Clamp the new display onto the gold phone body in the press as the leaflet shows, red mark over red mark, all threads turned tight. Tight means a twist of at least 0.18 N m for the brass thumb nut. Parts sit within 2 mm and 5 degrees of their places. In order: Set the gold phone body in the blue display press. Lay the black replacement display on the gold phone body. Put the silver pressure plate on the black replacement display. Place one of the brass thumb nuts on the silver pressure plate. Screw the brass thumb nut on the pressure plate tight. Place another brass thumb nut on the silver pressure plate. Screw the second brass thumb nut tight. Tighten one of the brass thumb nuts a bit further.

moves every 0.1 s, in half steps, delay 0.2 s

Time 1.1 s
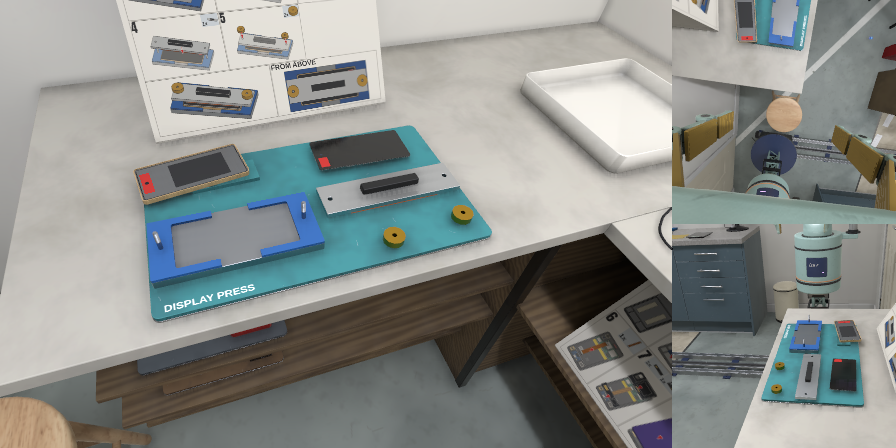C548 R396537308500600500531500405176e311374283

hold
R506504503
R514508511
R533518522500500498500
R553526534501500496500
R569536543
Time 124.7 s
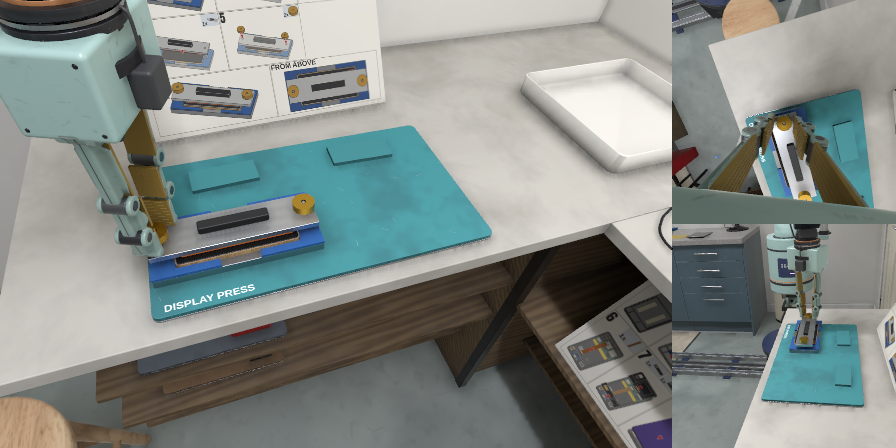C548 R450597337500600500502500600038e376432293

R500500500500502500462
hold
hold
hold
hold
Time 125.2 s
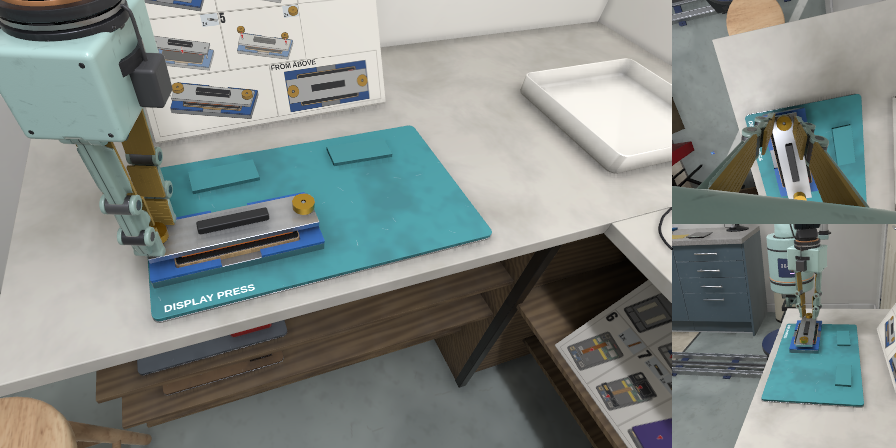C548 R450597337500600500502500600028e376432293

hold
R500500500500510500500
R498500500500540500500
R500500500500568500500
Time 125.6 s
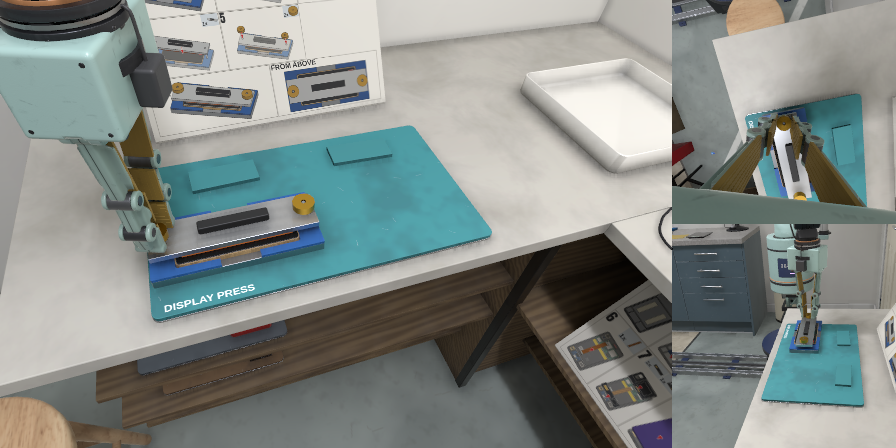C548 R450597337500600500504500600027e376432293

R500500500500582500500
R500500500500584500500
R500500500500582500500
R500500500500582500500
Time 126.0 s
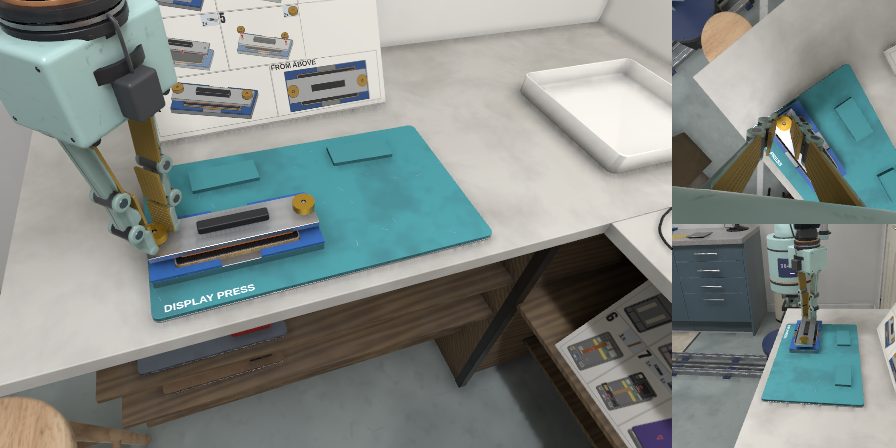C548 R450597337500600500555500583027e376432293

R500500500500582500500
R500500500500582500500
R500500502500584500500
R500500502500584500500
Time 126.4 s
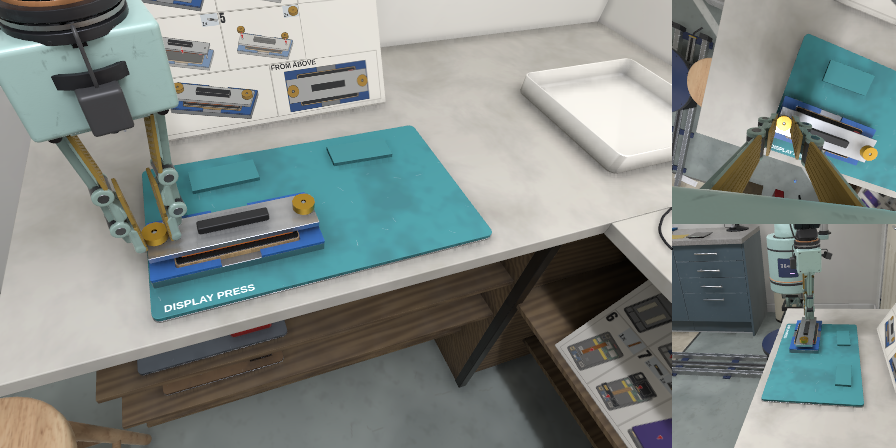C548 R450597337500600500593500538027e376432293

R500500502500582500500
R502500500500582500500
R502500500500584500500
R502500500500584500500
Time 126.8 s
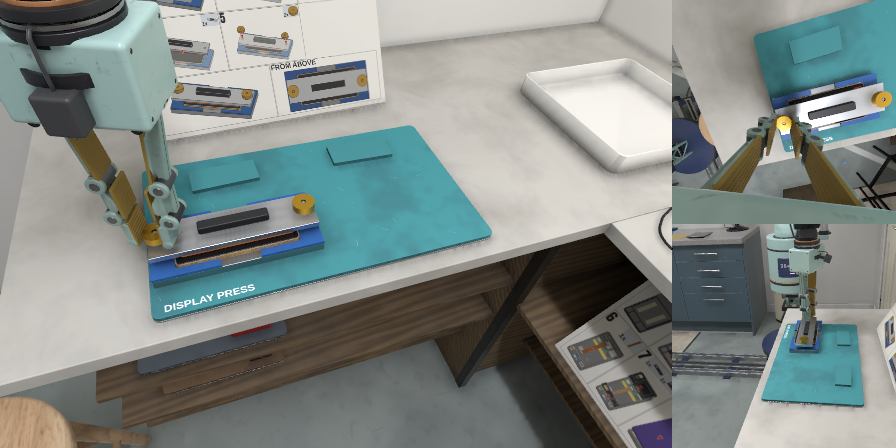C548 R449597337500600500598500478027e376432293

R502500502500582500500
R502500502500582500500
R502500500500582500500
R502500500500582498500
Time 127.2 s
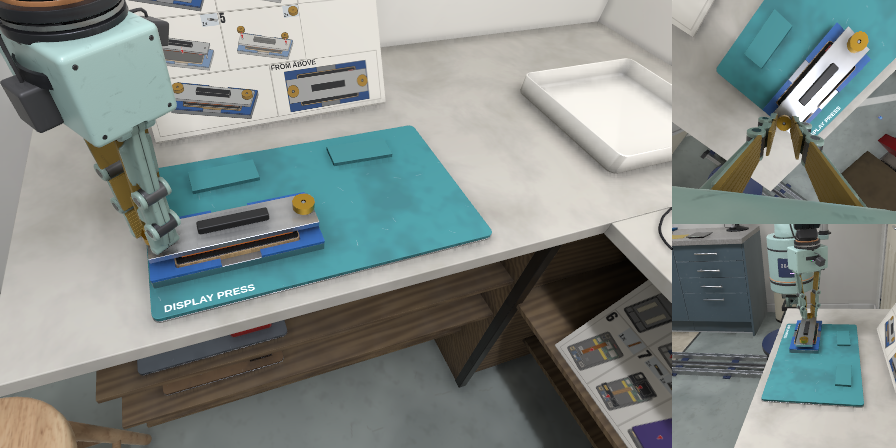C548 R449597337500600500562500422027e376432293

R502500500500582498500
R502500500500584500500
R502500500500584500500
R502500500500582500500
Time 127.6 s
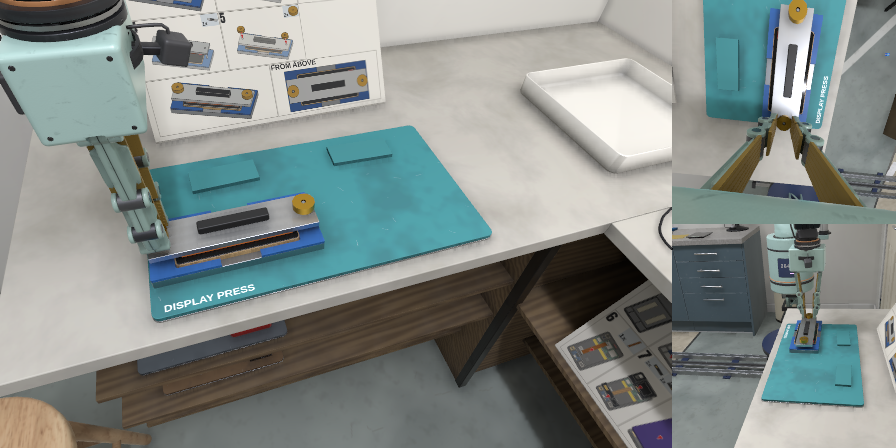C548 R449597337500600500514500401027e376432293

R502500500500582498500
R502500498500582498500
R502500498500584500500
R502500498500582500500
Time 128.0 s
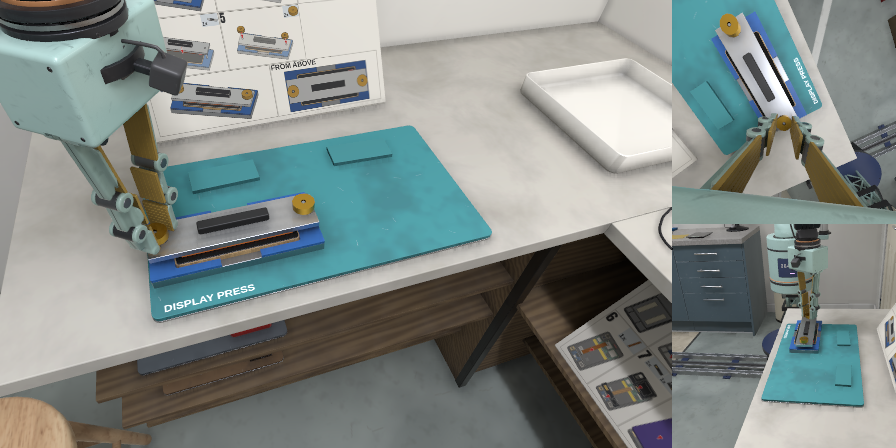C548 R449598338500600500456500410027e376432293

R502500498500582500500
R502500498500582500500
R502500498500584500500
R502500498500584500500
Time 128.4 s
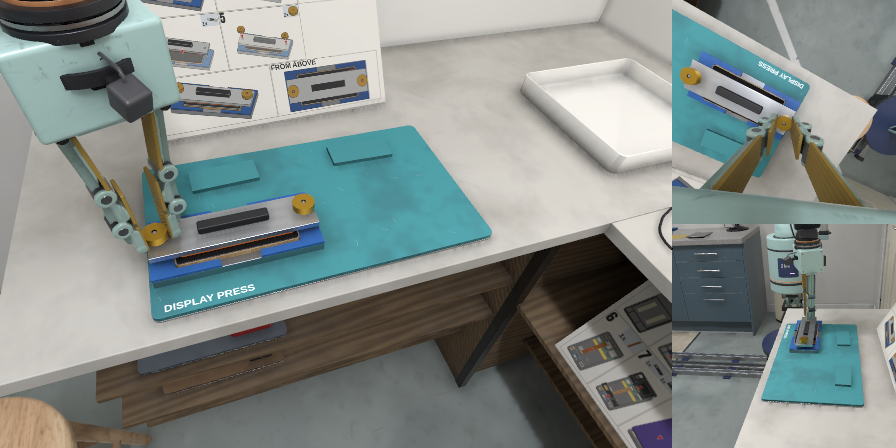C548 R449598338500600500413500451027e376432293

R500500498500582500500
R500500498498582500500
R500500498498582500500
R500500498500582500500
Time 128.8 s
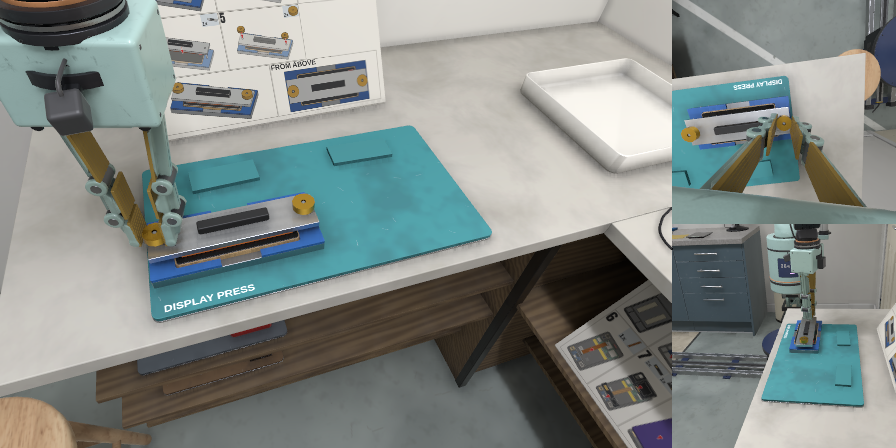C548 R450598338500600500400500510027e376432293

R500500498500584498500
R500500498500582500500
R500500498500556500500
hold
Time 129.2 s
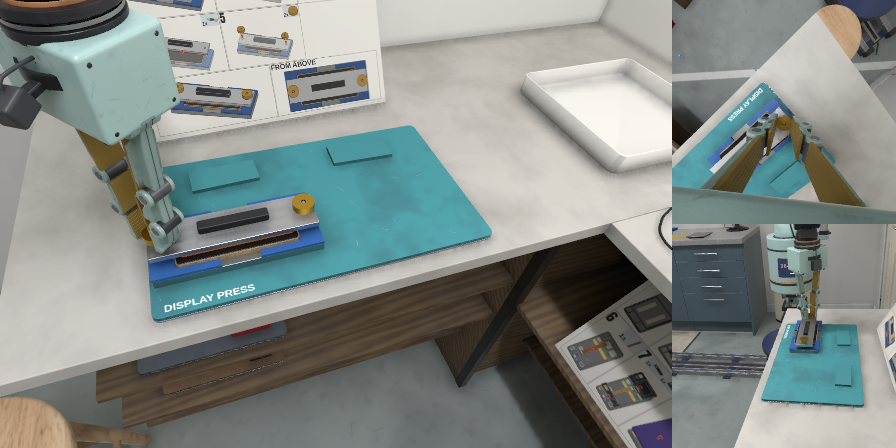C548 R450598338500600500424500564027e376432293

hold
R500500498498500500500
hold
hold
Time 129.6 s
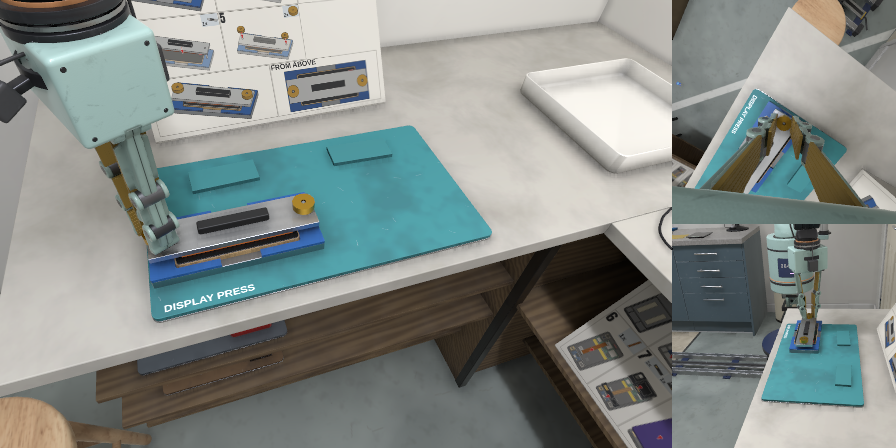C548 R450598338500600500431500572027e376432293

R500500498500500500511
hold
hold
hold
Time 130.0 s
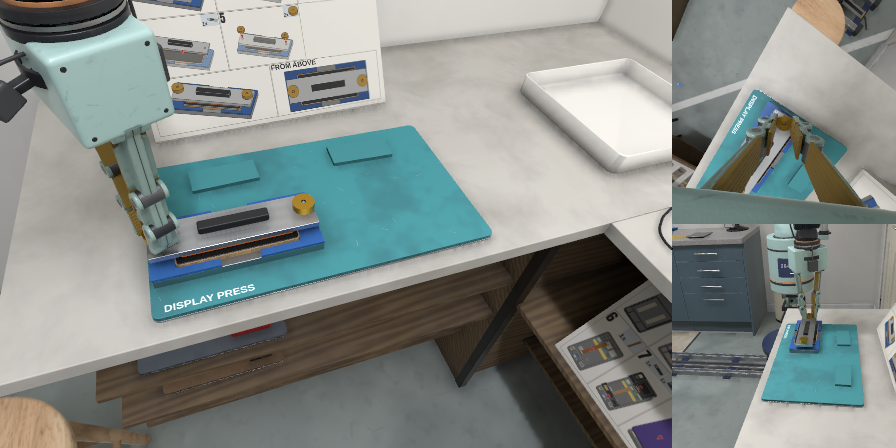C548 R450598337500600500431500572037e376432293

R498500502500496500500
R498500502500472500500
R500500500500440500500
R500500500500422500500
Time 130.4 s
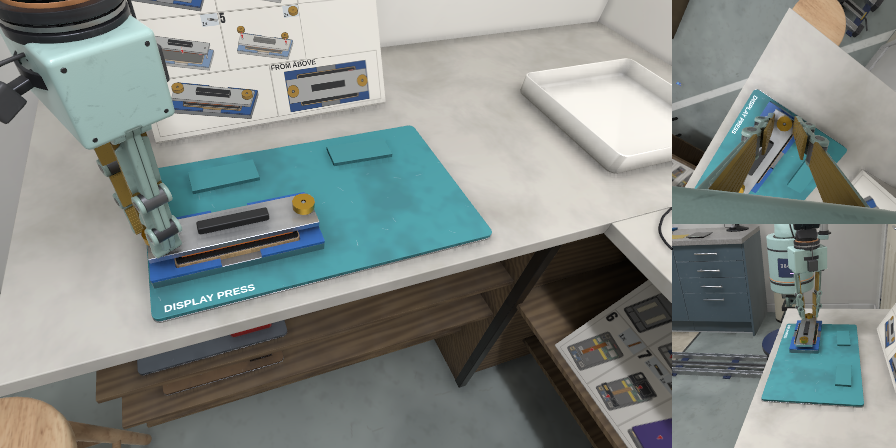C548 R449598338500600500422500562038e376432293

R500500500500416500500
R500500500500416500500
R500500500500418500500
R500500500500418500500
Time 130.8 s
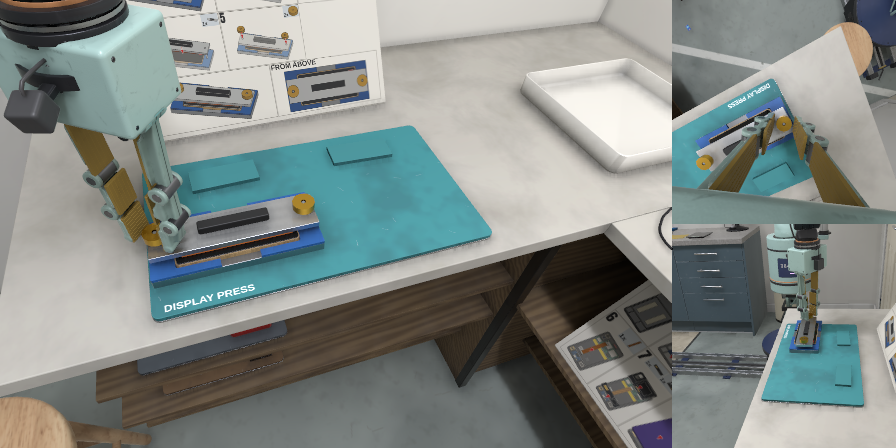C548 R450598338500600500401500514038e376432293

R500500500500418500500
R500500500500418500500
R500500500500416500500
R500500500500418500500
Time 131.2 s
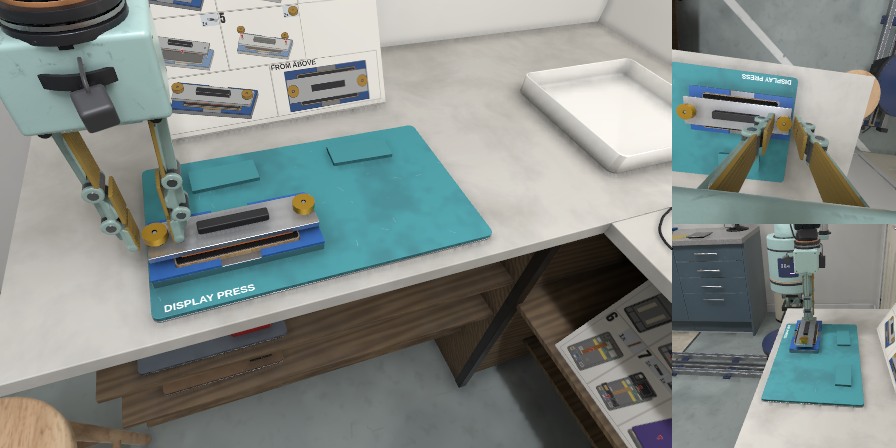C548 R450598338500600500410500456038e376432293

R500500500500418500500
R500500500500418500500
R500500500500418500500
R500500500500418500500
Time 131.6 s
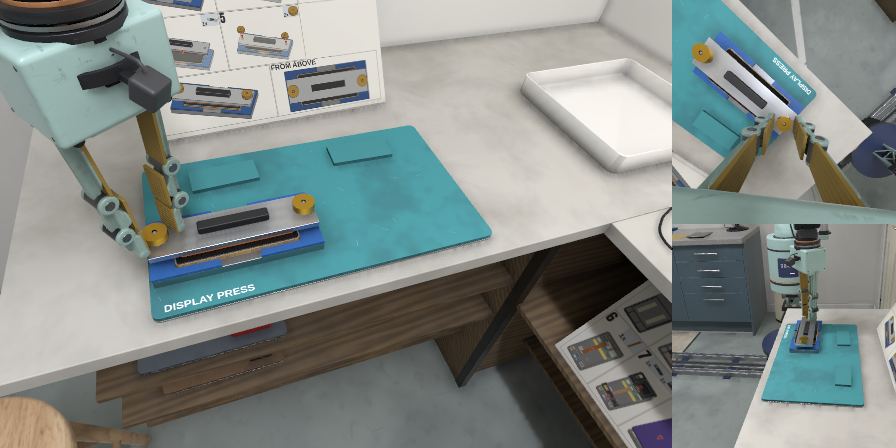C548 R450598338500600500458500409038e376432293

R500500500500418500500
R500500500500416500500
R500500500500416500500
R500500500500418500500
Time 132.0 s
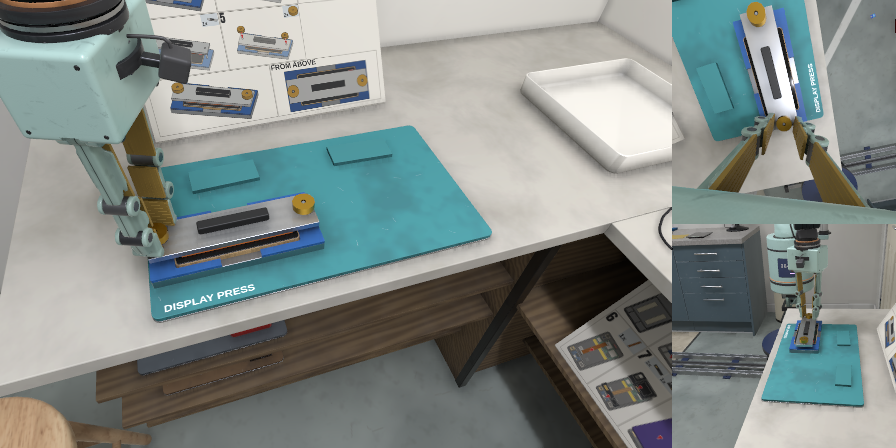C548 R450598338500600500510500400038e376432293

R500500500500418500500
R500500500500418500500
R500500500498418500500
R500500500498418500500
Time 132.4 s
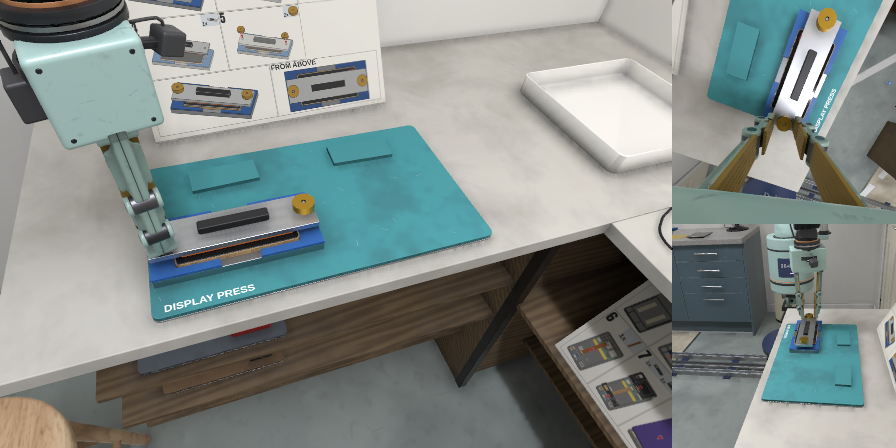C548 R450598338500600500565500424038e376432293

R500500500500418500500
R500500498500418500500
R500500498500418500500
R500500500500418500500
